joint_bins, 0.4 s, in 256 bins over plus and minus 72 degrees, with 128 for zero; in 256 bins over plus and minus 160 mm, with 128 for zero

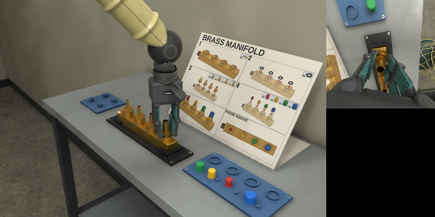R joints 152 5 -18 110 7 -42 95, 671 -413 74, 2 0 -100, -88 48 -1, 30. Torso joints 527. Camera 125 -1006 537, 60 66 -45, 74 -67 0

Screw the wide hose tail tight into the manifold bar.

121 111 113 128 160 122 186 45 128
